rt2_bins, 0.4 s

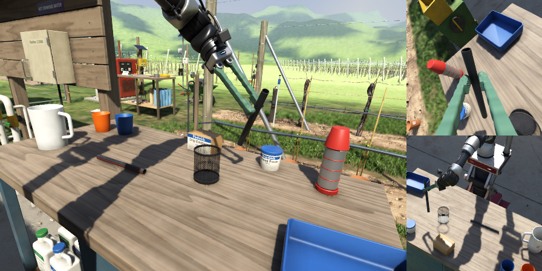R 719 -103 245, 3 -68 -74, -88 33 -34, 16. Camera 198 -282 345, 81 50 -32, 53 -84 3

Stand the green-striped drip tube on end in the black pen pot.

0 128 158 155 94 156 159 225
